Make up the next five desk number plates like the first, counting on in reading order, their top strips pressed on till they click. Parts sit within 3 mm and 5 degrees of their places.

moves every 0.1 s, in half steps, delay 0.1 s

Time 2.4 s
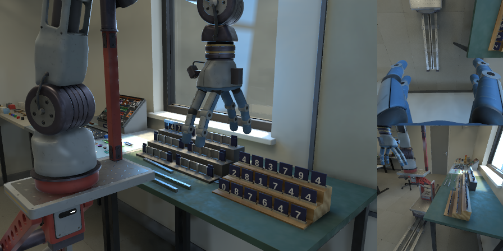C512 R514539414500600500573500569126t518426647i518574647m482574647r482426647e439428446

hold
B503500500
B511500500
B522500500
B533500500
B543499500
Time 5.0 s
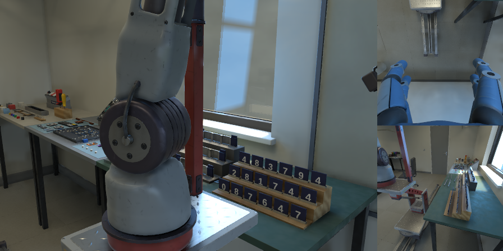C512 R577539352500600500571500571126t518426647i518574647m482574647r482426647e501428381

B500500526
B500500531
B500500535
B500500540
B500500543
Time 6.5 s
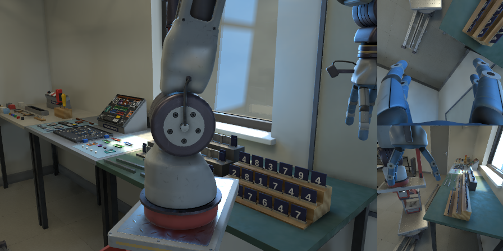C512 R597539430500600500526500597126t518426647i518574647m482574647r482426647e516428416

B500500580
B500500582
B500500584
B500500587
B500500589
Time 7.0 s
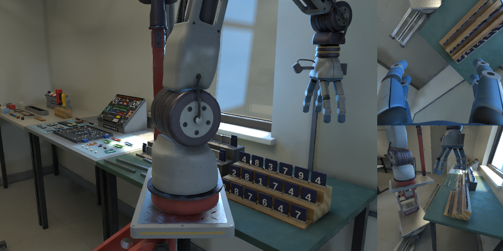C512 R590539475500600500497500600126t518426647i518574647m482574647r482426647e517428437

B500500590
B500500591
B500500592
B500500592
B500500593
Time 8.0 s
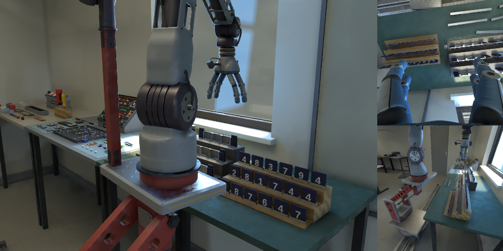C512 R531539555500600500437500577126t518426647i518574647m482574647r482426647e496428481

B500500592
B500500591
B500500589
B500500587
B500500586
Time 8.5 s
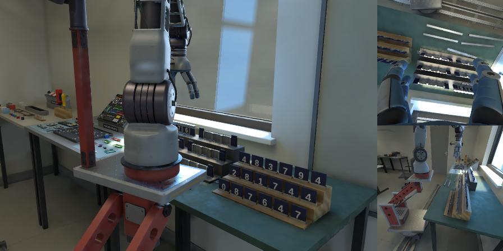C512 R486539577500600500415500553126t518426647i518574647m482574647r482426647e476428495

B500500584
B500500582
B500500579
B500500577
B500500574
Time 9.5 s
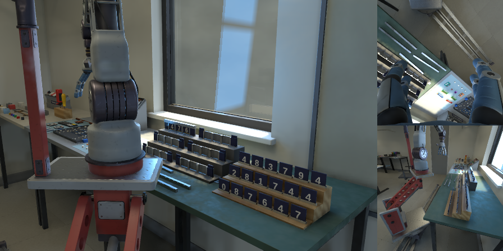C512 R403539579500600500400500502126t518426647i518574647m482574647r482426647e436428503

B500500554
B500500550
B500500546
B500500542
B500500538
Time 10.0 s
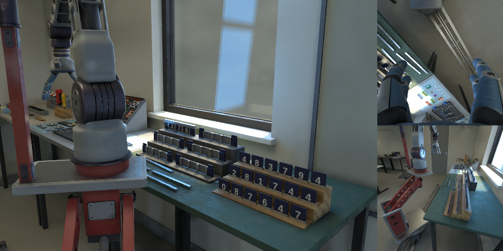C512 R377539569500600500401500484126t518426647i518574647m482574647r482426647e422428501

B500500534
B500500529
B500500525
B500500520
B500500516
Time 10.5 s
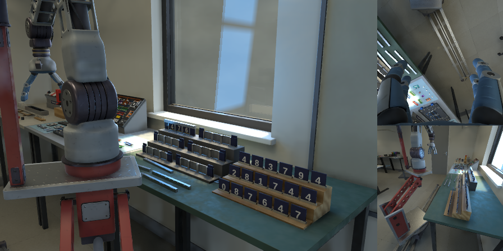C512 R362539561500600500404500473126t518426647i518574647m482574647r482426647e414428498

B500500511
B500500507
hold
hold
hold
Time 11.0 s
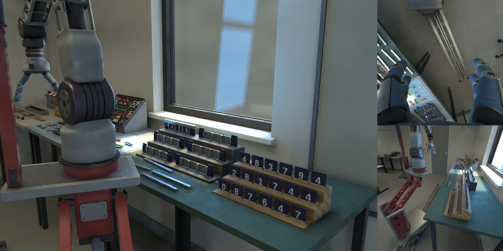C512 R358539559500600500404500471126t518426647i518574647m482574647r482426647e411428497

R517502515500504500500
R537506532500506500500
R565510548503510499500
R580512557503514499500
R595512559503516499500
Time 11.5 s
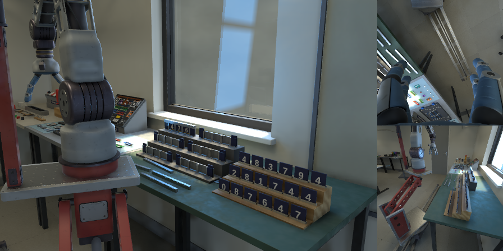C512 R367540566500600501403500476126t518426647i518574647m482574647r482426647e412428498

R601514558503516499500
R605514551504516498500
R607514548504516498500
R609514540504516498500
R612514532504516498500
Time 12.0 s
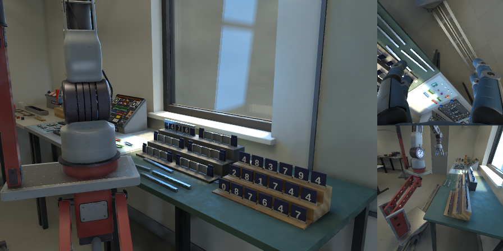C512 R396544580501600503400501491126t518426647i518574647m482574647r482426647e419429503

R613514526504516498500
R614514519504516498500
R616514513502516497500
R614514508501516498500
R616514502503516499500
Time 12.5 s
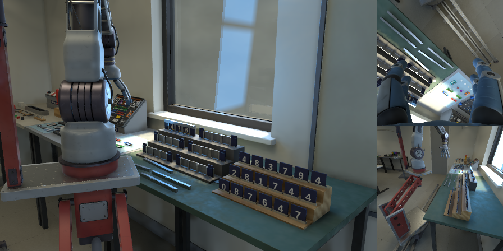C512 R423547584502600505400502504126t518426647i518574647m482574647r482426647e424429505

R616512493504516498500
R616512485504516498500
R614514482502516497500
R613514474502516497500
R610514468502516497500
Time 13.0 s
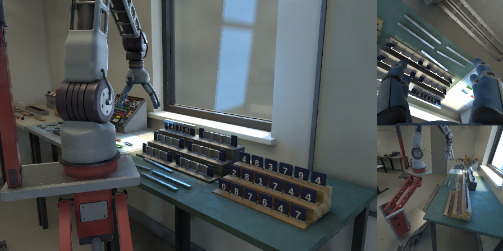C512 R452551581503600507402502518126t518426647i518574647m482574647r482426647e431429505

R610512461504516498500
R607514457503516499500
R605512449503516499500
R601514444501516498500
R596514436502516497500
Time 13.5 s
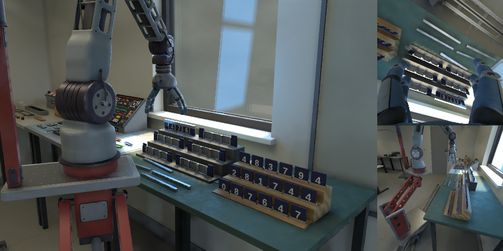C512 R480554570504599509405501532126t518426647i518574647m482574647r482426647e439429504

R594514433502516497500
R589512425501516498500
R586514423501516498500
R582514418501516498500
R577512413502516497500
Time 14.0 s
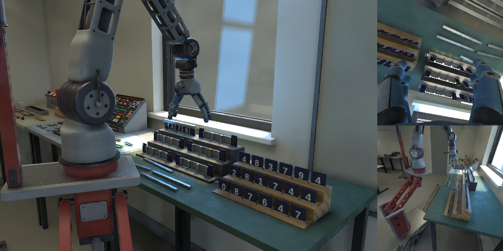C512 R503558551507599510411501545126t518426647i518574647m482574647r482426647e447430500

R571512409502516497500
R565514404501516498500
R561514401501516498500
R556514398501516498500
R548514396501516498500
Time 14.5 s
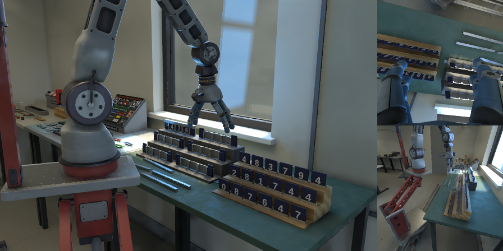C512 R520561527509599511418501557126t518426647i518574647m482574647r482426647e454431494

R543514393501516498500
R536512389501518498500
R530512387501516498500
R523514388501516498500
R517514394500516500500
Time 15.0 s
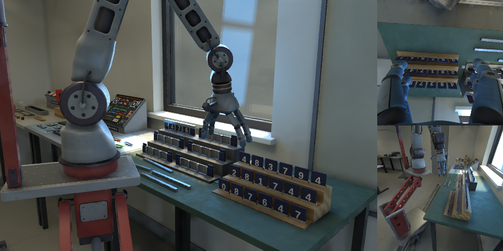C512 R530565496512599512428500569126t518426647i518574647m482574647r482426647e461432483

R510510413500512500500
R506506439500508500500
R503504467
hold
hold
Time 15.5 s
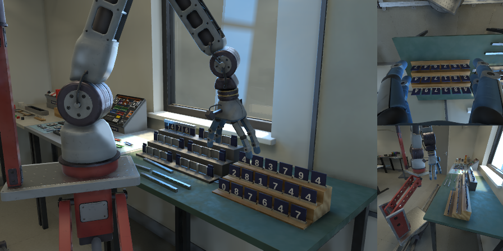C512 R532567482513598512432500574126t518426647i518574647m482574647r482426647e463432478

hold
hold
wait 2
R501500505500506500500t500503500i500497500m500497500r500503500
R503502514500510500500t500507500i500493500m500493500r500507500
R506504525502514501500t500510500i500491500m500491500r500509500
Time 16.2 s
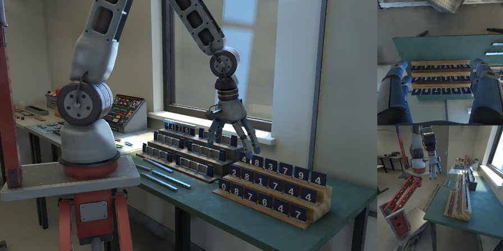C512 R532567482513599511433500574126t518427647i518573647m482573647r482427647e463432478

R511506532501520503500t500510500i500490500m500490500r500510500
R513506540501524503500t500509500i500490500m500490500r500510500
R514506543501526503500t500507500i500489500m500489500r500511500
R514506543501526503500t500505500i500489500m500489500r500511500
R514508543500528504500t500505500i500489500m500489500r500511500
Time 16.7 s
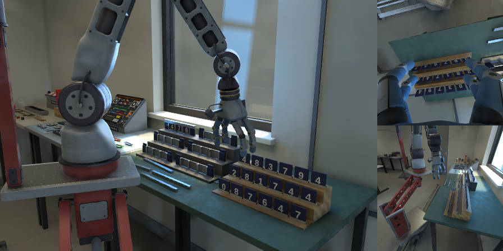C512 R534568491513599510447499585099t518442647i518557647m482557647r482443647e466433482

R513508545500528504500t500506500i500489500m500489500r500511500
R513506545501528503500t500507500i500489500m500489500r500511500
R513506545501526503500t500508500i500489500m500489500r500511500
R515508544501526503500t500509500i500489500m500489500r500511500
R515508544501528503500t500509500i500489500m500489500r500511500
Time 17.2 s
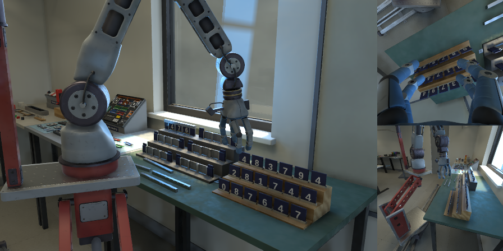C512 R538570502512599506469497595072t518452647i518540647m482540647r482460647e470436488

R514506543501528503500t500508500i500488500m500488500r500512500
R513506545501528503500t500509500i500488500m500488500r500512500
R514508546501526503500t500510500i500488500m500488500r500512500
R513508545502526504500t500511500i500488500m500488500r500512500
R514508543502528504500t500511499i500494499m500494499r500506499
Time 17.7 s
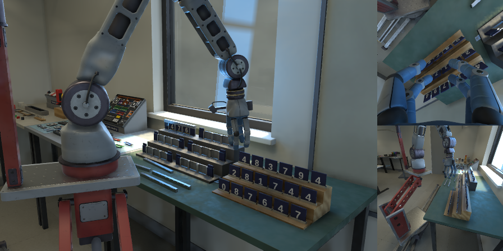C512 R542572514510599504496497600037t518468647i518521647m482521647r482479647e476439495

R514506543501528503500t500511499i500495499m500495499r500505499
R515508544500528504500t500511500
R514506546501526503500t500503499i500493498m500493498r500507498
R514508543501526503500t500516493i500473488m500473488r500527488
R514506543501526503500t500502501i500501501m500501501r500499501
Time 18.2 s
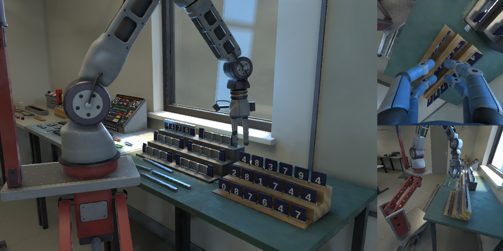C512 R546574526508600502520496598013t518482646i518512645m482512645r482488645e480443502

R515508544501528503500t500505499i500495498m500495498r500505498
R513506545501528503500t500497503i500512505m500508503r500492503
R513508545501528503500
R515506544501526503500
R515508544501526503500
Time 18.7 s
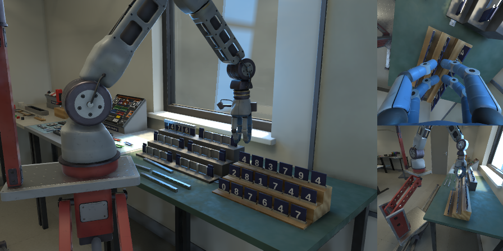C512 R549575536506600501541497591009t518486646i518511646m482511646r482489646e483447507

R514508543500528504500
R513508545500528504500i500501500m500501500r500499500
R514508543501528503500
R514510543501526503500
R515522541501524503500
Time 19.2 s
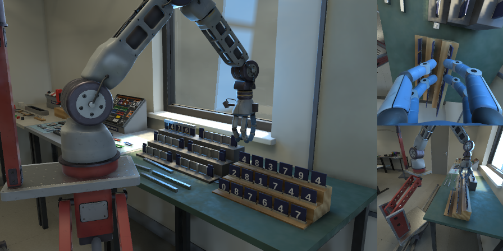C512 R552577547503600500562499578013t518485647i518514647m482514647r482486647e488452514

R512536538501522503500
R507548523502514501500
R502552508
R500546500500502500500
R500532500
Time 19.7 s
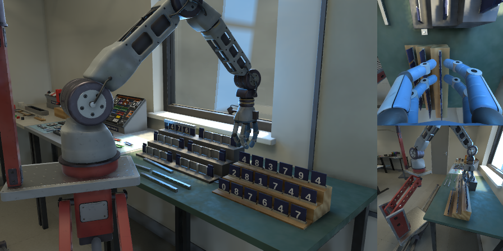C512 R555586554501600500573500568013t518485647i518515647m482515647r482485647e493460520

R500516500
hold
R500500500
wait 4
R501512498
R501524498
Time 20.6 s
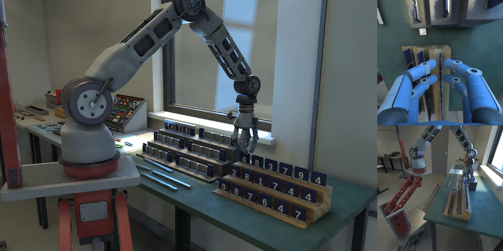C512 R555591554501600500574500568013t518485647i518515647m482515647r482485647e495462521

R501530498
R500526500
R502516501
hold
hold
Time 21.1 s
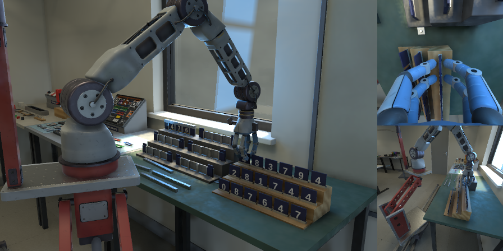C512 R555596554501600500574500568013t518485647i518515647m482515647r482485647e498466522

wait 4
R498500499502498501500t500504500i500496500m500497500r500503500
Rt500506500i500494500m500495500r500505500
hold
R500502500t500506500i500494500m500495500r500505500
Rt500505500i500494500m500495500r500505500
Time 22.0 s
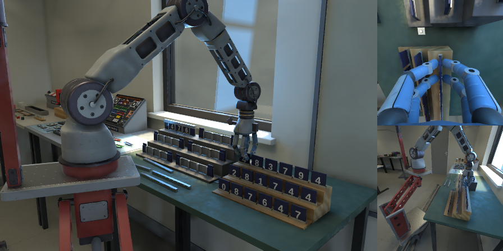C512 R555597554500600500573499568003t518491647i518510647m482511647r482489647e498466522

Rt500500499i500499499m500495500r500505500
R500498500t500504498i500494497m500496498r500503498
R500492500t500509496i500488494m500490495r500509495
R500470500t500513494i500483492m500485492r500515492
R498444503t500513494i500481491m500484492r500516492
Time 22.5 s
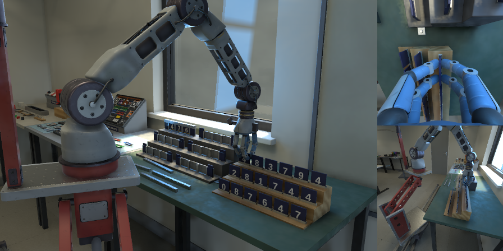C512 R555595554500600500573500568000t518493647i518508647m482508646r482492646e497464521

R492422516498500499500
R484420535497500498500
R470440566496500495500
R457466588496500495500
R450484603495500497500
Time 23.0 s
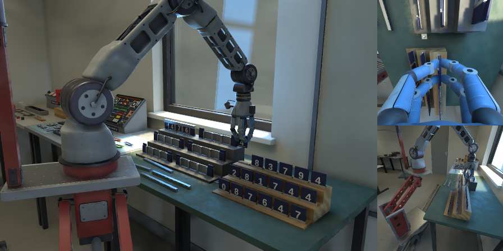C512 R551579563503600498573499568000t518493647i518508647m482507646r482492646e487457524

R450484603495500497500
R449486605494500494500
R449486605494500494500
R449486605496500495500
R450486603496500495500
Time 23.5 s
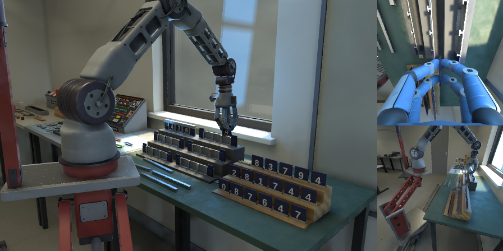C512 R539575587506600493573500568000t518493647i518508647m482507646r482492646e480460536

R449486605496500495500
R452488604494500494500
R452492600496500495500
R456502590496500495500
R470518561
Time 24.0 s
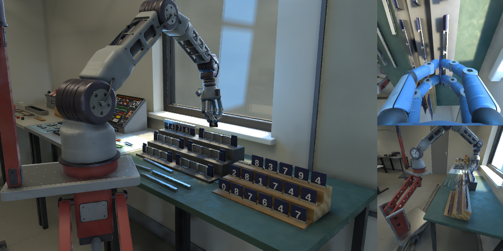C512 R527572614511599489573500568000t518493647i518508647m482507646r482492646e473468550

R484530530498500499500
R498524508
hold
hold
hold
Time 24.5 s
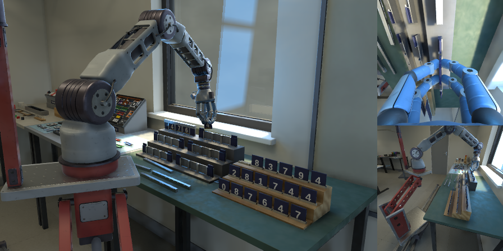C512 R523577622512598487573500568000t518493647i518508647m482507646r482492646e471474557

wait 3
R502504497
R501506494499498502500
R501510494
R501512498
R501514498
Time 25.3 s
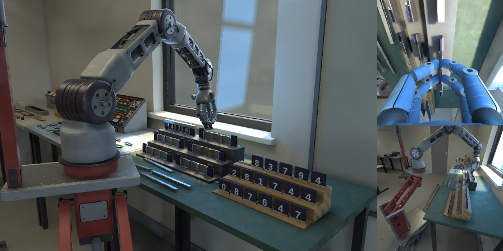C512 R523578621512599487573500569000t518493647i518508647m482507646r482492646e472474557

R500512500
R502508504
R503504507
R500502507503500502500
R497502505506500506500
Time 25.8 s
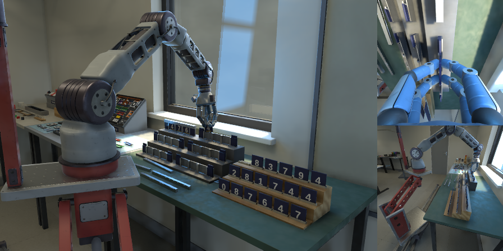C512 R524580622511598487573501569000t518493647i518508647m482507646r482492646e472476558

R499504502513500510500
R503506495515500514500
R505512491515500514500
R506520494512500512500
R503524495508500507500
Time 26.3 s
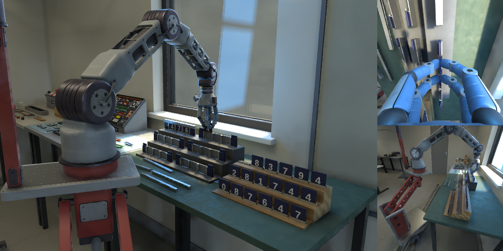C512 R524582621502600498572500569000t518493647i518508647m482507646r482493646e476475554

R502522497
R501514498
hold
hold
hold
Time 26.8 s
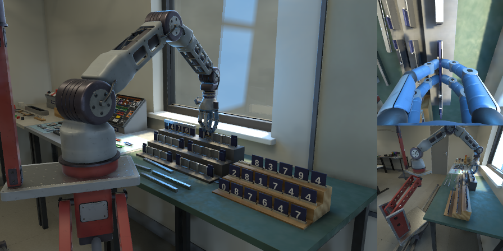C512 R524586621500600500572500569000t518493647i518508647m482507646r482493646e477476554

Rt500506498i500491497m500492497r500508497
R500498500t499500500i500499500m500499500r500501500
Rt500499500i500501500m500501500r500499500
R500498500
R500496500t500500499i500501499m500500499r500499499
R501490498t500499499m500501499
R504476493t500495500i500505500m500505500r500495500
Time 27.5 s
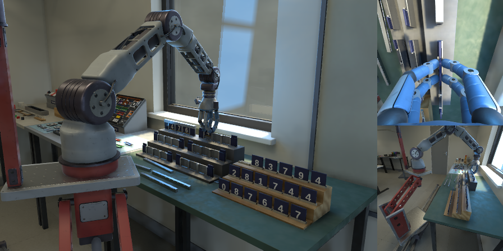C512 R524585621500600500573500569003t518491647i518510647m482509646r482490646e477475554

R510464483t500493500i500505500m500506500r500494500
R529468455t500495500i500504500m500504500r500496500
R547482426t500498500
R561492406r500500501
R561498401
